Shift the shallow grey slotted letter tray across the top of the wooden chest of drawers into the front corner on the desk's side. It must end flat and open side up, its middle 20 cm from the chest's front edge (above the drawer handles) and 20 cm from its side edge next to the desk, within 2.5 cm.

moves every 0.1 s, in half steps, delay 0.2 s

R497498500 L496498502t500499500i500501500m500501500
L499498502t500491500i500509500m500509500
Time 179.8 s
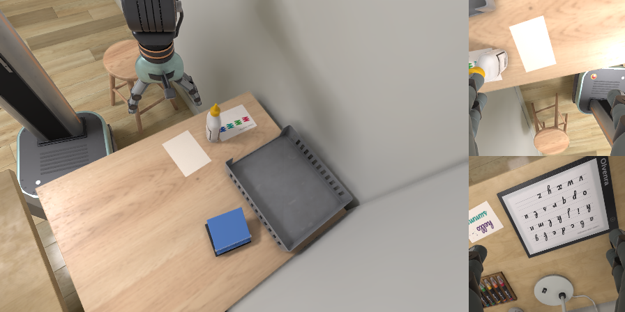C563 R317615240500600500594500533126t500425646i512574647m488574647e291583311 L479621338500600500406500467126t500575645i512426647m488426647e457552414

L503496500498500496500t500488500i500512500m500512500
L515496493496498492500t500489500i500511500m500511500
L529498483492498487500t500492500i500511500m500511500
L543498474488496479500t500493500i500511500m500511500
L553498469484494474500t500494500i500511500m500511500
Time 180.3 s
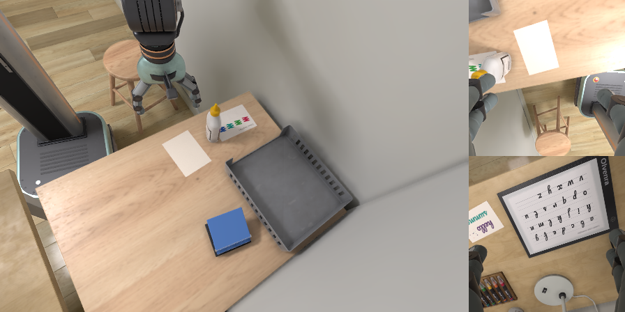C563 R317615240500600500594500533126t500425646i512574647m488574647e291583311 L482621336503600498406503466107t500563646i512439647m488439647e457552414

L560498464482494470500t500494500i500511500m500511500
L562500463482494470500t500494500i500511500m500511500
L565500463482494470500t500493500i500511500m500511500
L562500463482496470500t500492500i500511500m500511500
L564500461481496467500t500491500i500512500m500512500
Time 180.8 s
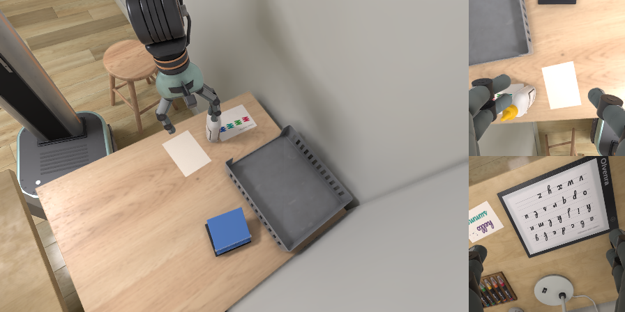C563 R317615240500600500594500533126t500425646i512574647m488574647e291583311 L498621327527595484410519460081t500553646i512456647m488456647e455557411

L564500461481494467500t500491500i500512500m500512500
L562500463483494469500t500491500i500505500m500505500
L560500464483494471500t500490500i500505500m500505500
L551500469484496474500t500489500
L539498476488496479500t500497499i500504499m500504499
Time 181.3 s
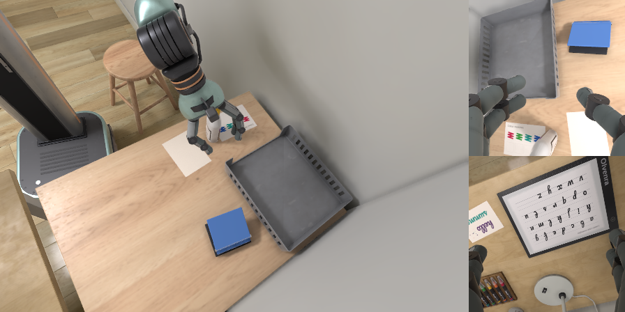C563 R317615240500600500594500533126t500425646i512574647m488574647e291583311 L517622315553580471421536451052t500538646i512470647m488470647e449568402

L528498485490498486500t500489497i500511497m500511497
L515498493496498492500t500497499i500502499m500502499
L504498498498500496500t500490498i500505499m500505499
Lt500500501i500495501m500495501
hold
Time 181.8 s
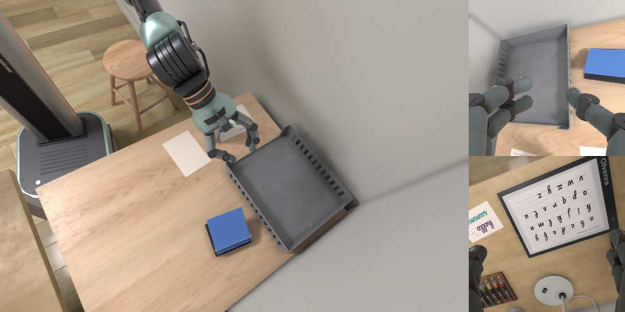C563 R317615240500600500594500533126t500425646i512574647m488574647e291583311 L524622311562571468426540447035t500528644i512477645m488477645e447571398

Li500496501m500496501
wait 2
L496496502
L495494504
L495492504
hold
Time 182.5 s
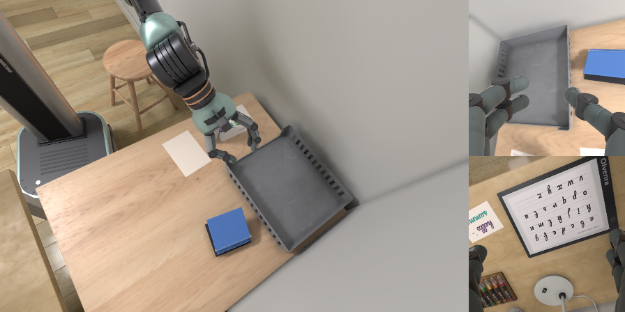C563 R317615240500600500594500533126t500425646i512574647m488574647e291583311 L524622311562571467426540447038t500528645i512473646m488473646e446571398

hold
hold
R498502503 L497500500
R498512503e501512498 L497510500e498516496
R496526502e501526498 L496524502e498530496
R497540500e500538497 L496538502e498542496
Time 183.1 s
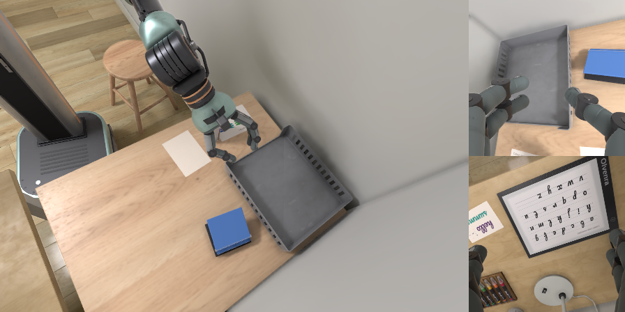C563 R317616240500600500594500533126t500425646i512574647m488574647e291583311 L524622311562571467425540447038t500528645i512473646m488473646e447571398

R497550500e500542500 L499548502e495548494
R497550500e500544500 L499550502e496550492
R497544500e500544500 L499542502e498546496
R497542500e501544498 L496540502e498546496
R499540502e501542498 L496538502e498546496
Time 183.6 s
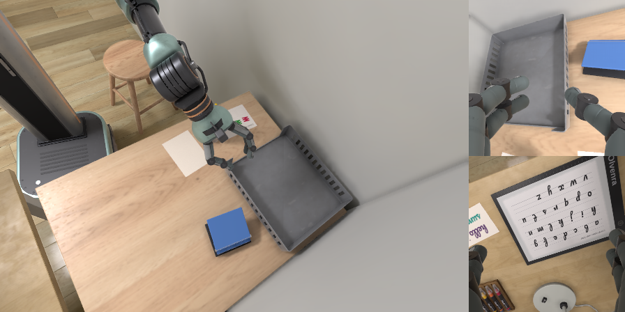C563 R317627240500600500594500533126t500425646i512574647m488574647e291592312 L524634311562571467426540447038t500528645i512473646m488473646e446581398

R499540502e501540498 L497540500e498544496
R497538500e501540498 L499536502e499544494
R497540500e500542497 L497538500e500544497
R496542502e500544497 L496538502e500546497
R498534503e501542498 L496534502e501542498
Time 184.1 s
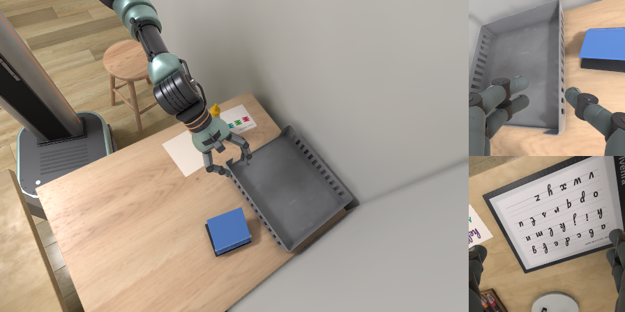C563 R317640240500600500594500533126t500425646i512574647m488574647e291606312 L524646311562571467426540447038t500528645i512473646m488473646e446594398

R498524503e501536496 L499522502e503536500
R497508500 L499506502
R497500500
hold
hold
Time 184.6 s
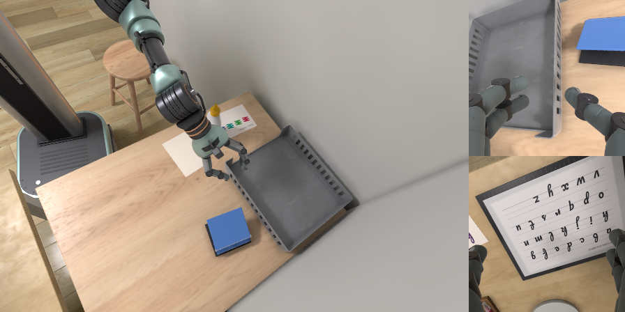C563 R317645240500600500594500533126t500425646i512574647m488574647e291613311 L524651311562571467426541447038t500528645i512473646m488473646e447601399

hold
L502504497t500496500i500504500m500504500
L507510493498500499500
L516522484497500498500t500496500i500504500m500504500
L524532476495502497500t500496500i500504500m500504500
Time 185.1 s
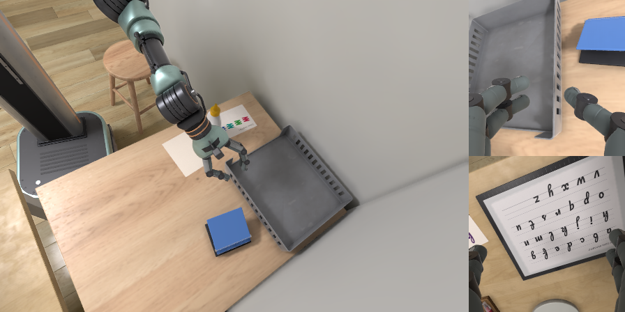C563 R317645240500600500594500533126t500425646i512574647m488574647e291613311 L524652311562571467425540447035t500526645i512475646m488475646e447601398

L528544471495502497500t500496500i500504500m500504500
L529550472495502494500t500496500i500504500m500504500
L526550474495504494500t500496500i500504500m500504500
L520548478493504495500t500496500i500504500m500504500
L514542483495502497500t500496500i500504500m500504500
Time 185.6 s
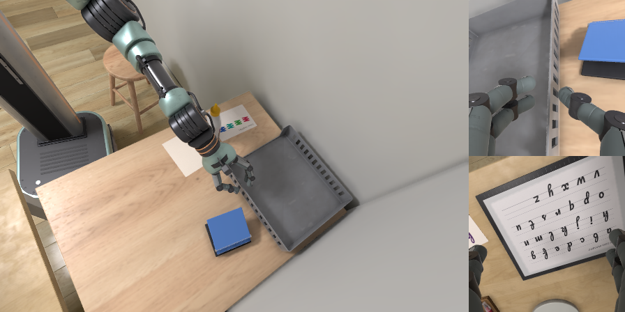C563 R317645240500600500594500533126t500425646i512574647m488574647e291613311 L532663304564568463426541446023t500520645i512481646m488481646e443604385

L508532489495502497500t500496500i500504500m500504500
L503518492t500496500i500504500m500504500
L501508498500500497500t500496500i500499500m500504500
L497502500505500493500t500496500m500504500
L496498502507500490500t500496500i500498500m500504500
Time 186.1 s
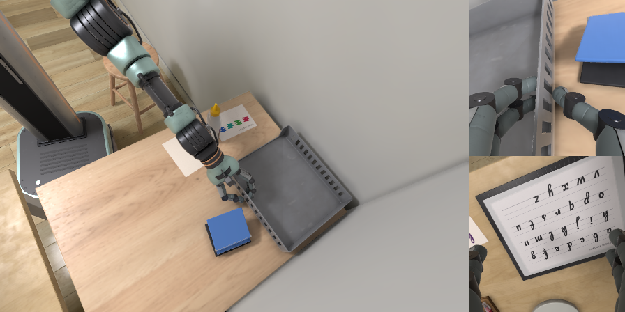C563 R317645240500600500594500533126t500425646i512574647m488574647e291613311 L535672300565565459426540446011t500514645i512486646m488486646e442602372

L496496502508500489500t500496500m500504500
L496496502508500489500t500496500m500505500
L497496500t500496500m500505500
Lt500498500m500502500
Lt500492496i500507498m500506497
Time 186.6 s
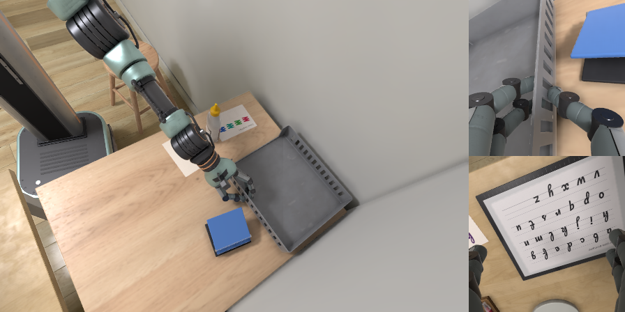C563 R317645240500600500594500533126t500425646i512574647m488574647e291613311 L535673300570561463430550450004t500508645i512483647m488493647e440603370

Lt500483490i500515494m500513493
Lt500476485i500520492m500518490
L496492502501500498500t500478486
L496486502503500495500t500478487m500518491
L492476504506498487500
L486468510508496481500i500519492
L474456516508494479500
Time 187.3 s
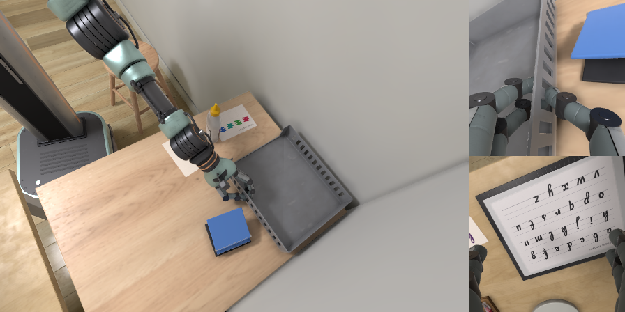C563 R317645240500600500594500533126t500425646i512574647m488574647e291613311 L535672300571561464430551450000t500506644i512486646m488494646e440604371

L467442523506494477500
L466430518503496485500
L470424508
L480428498
L488438496t500480488i500521490m500519490
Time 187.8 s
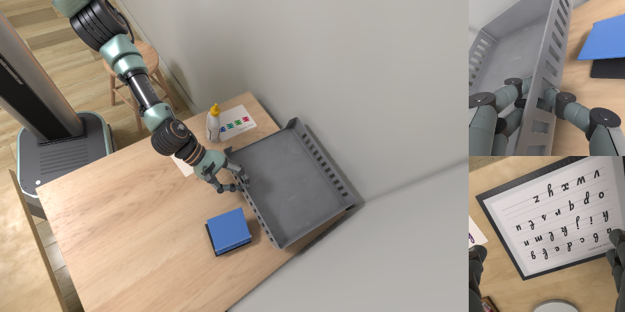C563 R317645240500600500594500533126t500425646i512574647m488574647e291613311 L529660304580551470441563450000t500505644i512485647m488493646e436610383

L492456497
L497472498
L497486500500500497500
hold
L499496502501500496500
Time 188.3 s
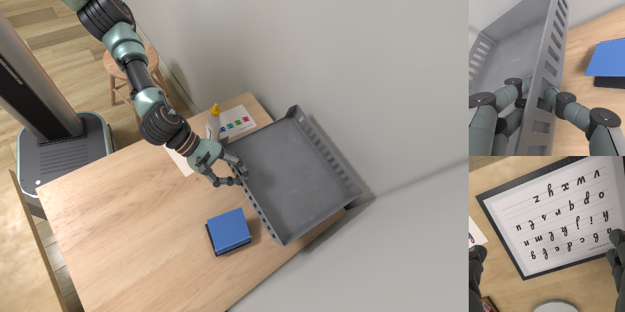C563 R317645240500600500594500533126t500425646i512574647m488574647e291613311 L526647303580551470441563450000t500505644i512485647m488494646e439608389

hold
L497496500
hold
L492496501
L484496501
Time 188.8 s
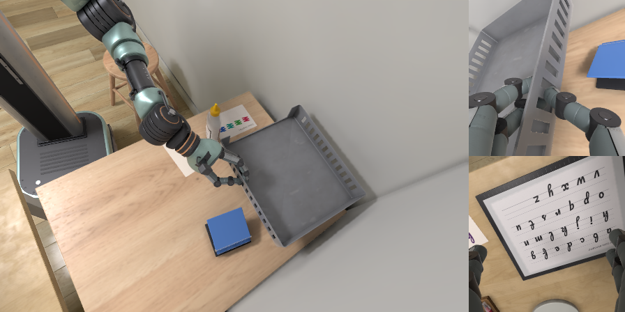C563 R317645240500600500594500533126t500425646i512574647m488574647e291613311 L527647303581550470442564450000t500505644i512485647m488494646e438608389

L467496501501506498500
L448496501500512497500
L424496501498516499500
L403496498497520500500t500481489i500522489m500520489
L392496498497526500500
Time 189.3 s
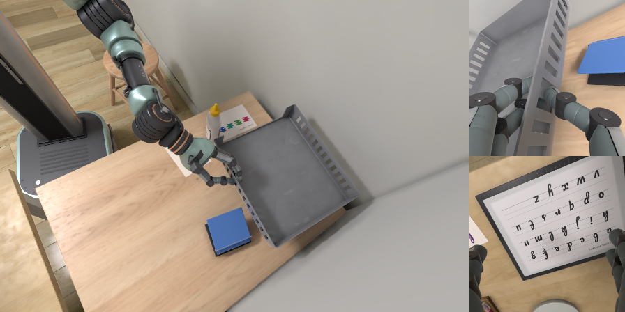C563 R317645240500600500594500533126t500425646i512574647m488574647e291613311 L521647303580550467440564453000t500505644i512485647m488494646e437610392

L387494497497530500500
L389492498497532500500
L386494499497536500500
L388494500497538500500
L390492501497540500500
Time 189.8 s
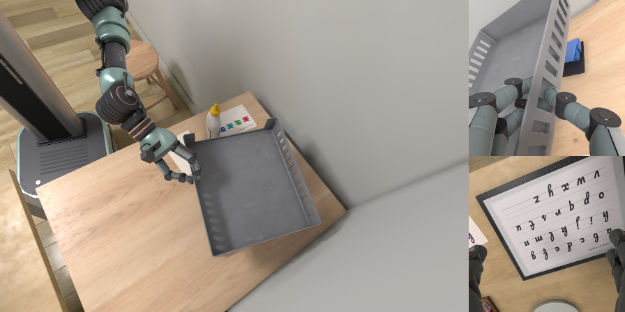C563 R317645240500600500594500533126t500425646i512574647m488574647e291613311 L491646302567551446428562468000t500505644i512485647m488494646e429612411

L391492502498540499500
L394494504498540499500
L398494507498540499500
L402496512500540500500
L406504515501540498500
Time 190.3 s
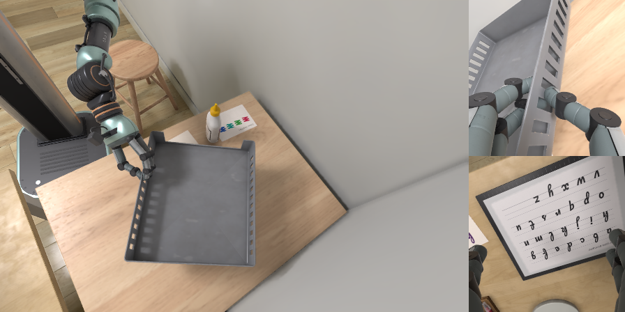C563 R317645240500600500594500533126t500425646i512574647m488574647e291613311 L463646302545550426421561494000t500505644i512485647m488494646e425609425

L414512518500540497500
L430520520498536499500
L450528519498530499500
L465536519500524500500
L477538518500518500500
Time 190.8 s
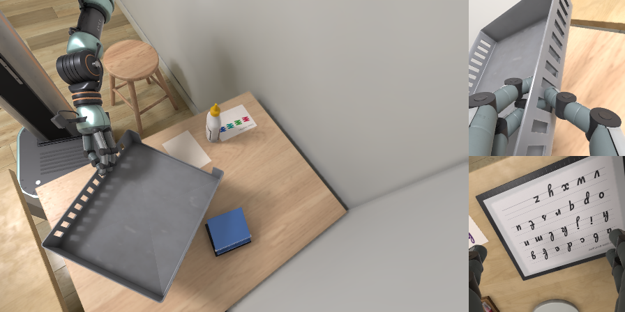C563 R316645240500600500594500533126t500425646i512574647m488574647e291613311 L442648305521551416423561518000t500505644i512485647m488494646e423606432

L487536515498514499500t500482490i500522489
L493536517498510499500
L496538517498508499500
L499538516
L501536513498502499500
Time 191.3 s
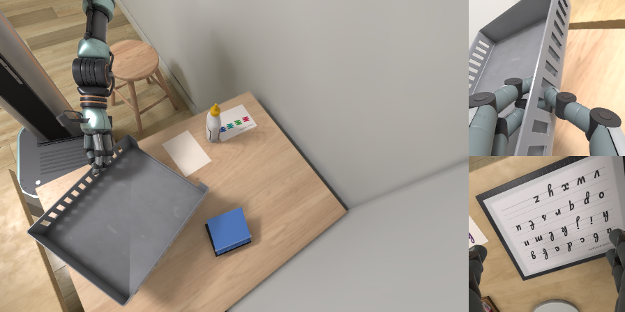C563 R317645240500600500594500533126t500425646i512574647m488574647e291613311 L436659310506551414426561530000t500505644i512485647m488494646e420605435

L502532511498502499500
L500530510500502503500
L500530507502500504500
L499526504504500505500
L499520504504500505500
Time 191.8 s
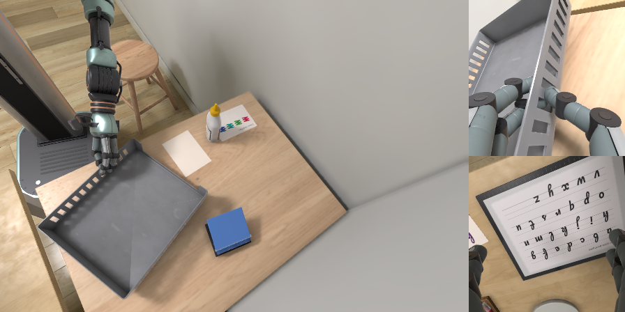C563 R317645240500600500594500533126t500425646i512574647m488574647e291613311 L437669313504551414426559532000t500505644i512485647m488494646e416608434

L499510502
L499502502
L499498502
hold
hold
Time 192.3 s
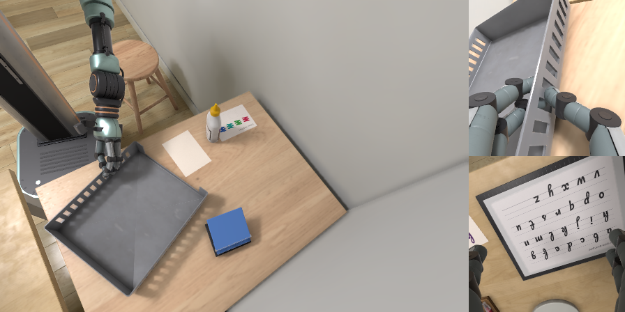C563 R316645240500600500594500533126t500425646i512574647m488574647e291613311 L437673313502553415424556533000t500505644i512486646m488494646e416609432

L499498502502500504500t500491496i500511495m500511495
L499498502504500508500t500501500i500501500m500501500
L499496502506500509500t500501500i500498500m500499500
L500496500508500510500t500502500i500497500m500498500
L498492499t500503500i500496500m500497500
L497488500502500504500t500510500i500493500m500490499
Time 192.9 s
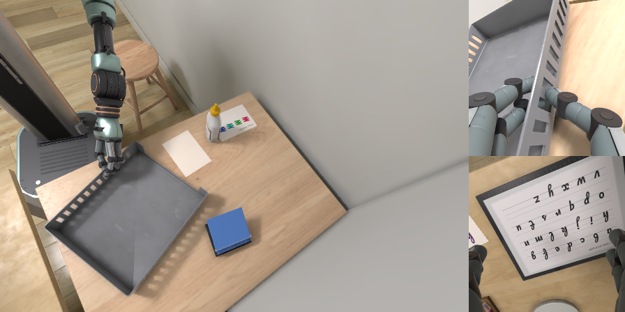C563 R316645240500600500594500533126t500425646i512574647m488574647e291613311 L437673313500556417422552535002t500507644i512485647m488492647e418608432

L496474502500500503500t500520501i500485500m500481499
L494458501502500504500t500526501i500478500m500477500
L492444501504500505500t500528501i500474500m500473500
L489434502504500508500t500527500i500472500m500473500
L483430503504500508500t500524500i500476500m500475500
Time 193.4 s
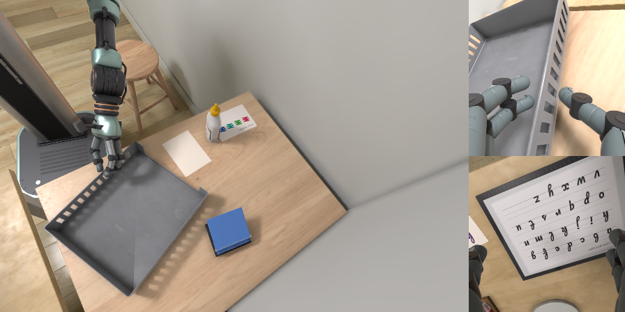C563 R316645240500600500594500533126t500425646i512574647m488574647e291613311 L436668313497558419420547537036t500526645i512470647m488475646e423605433

L479434505504500508500i500487499
L478444507504500508500i500497499
L478454507504500505500
L484470506502500504500
L490484503
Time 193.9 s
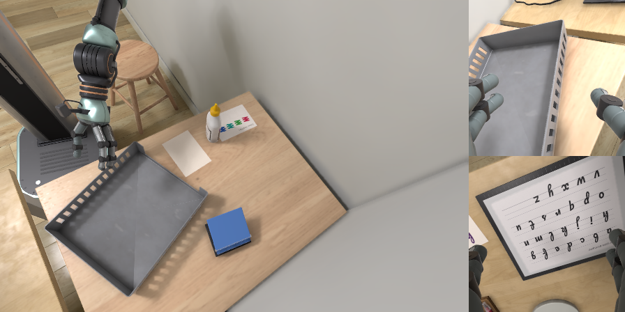C563 R317645240500600500594500533126t500425646i512574647m488574647e291613311 L432651314493562422417539539098t500558646i512442647m488443647e439590436

L496492502
hold
hold
hold
hold
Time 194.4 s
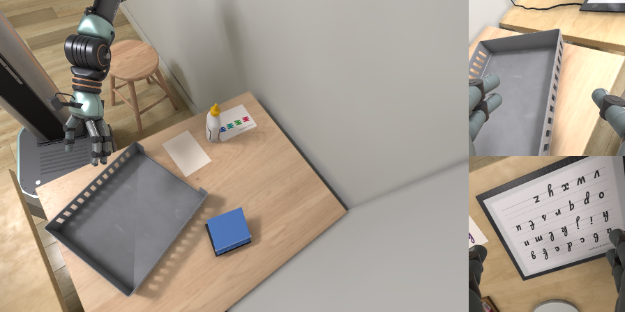C563 R317645240500600500594500533126t500425646i512574647m488574647e291613311 L430648314492562422416538539099t500558646i512443647m488443647e442587435

hold
L499498502
hold
hold
hold
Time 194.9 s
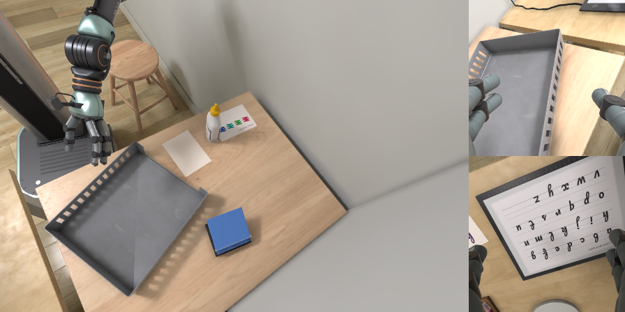C563 R317645240500600500594500533126t500425646i512574647m488574647e291613311 L430648314492562422416538539099t500558646i512443647m488443647e442587435

hold
hold
hold
hold
hold
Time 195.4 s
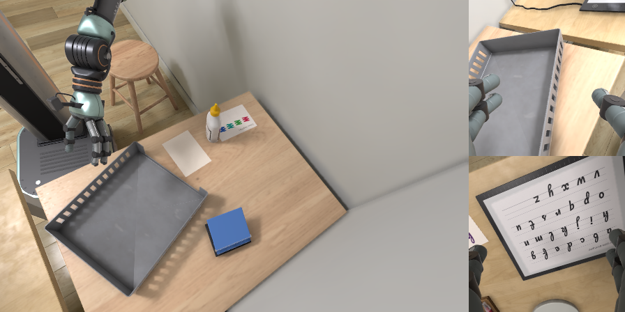C563 R317645240500600500594500533126t500425646i512574647m488574647e291613311 L430648314492562422416538539099t500558646i512443647m488443647e442587435

done
